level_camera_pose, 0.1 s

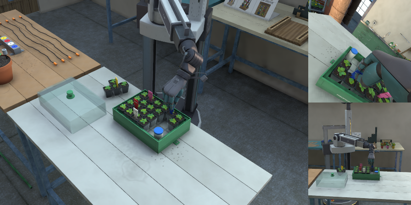R 98 891 1044, -9 99 -10, -71 -14 -69, 0, tips 15 41 121, 21 54 121, 4 54 123, -13 49 120, -28 51 106. Base. Camera 1852, 1 64 77, 100 -2 0
R525723511491599490429486431000t500500500i500500500m500500500r500500500l500500500 B500500500

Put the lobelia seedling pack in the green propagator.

Rt500499500i500501500m500501500r500501500l500502500
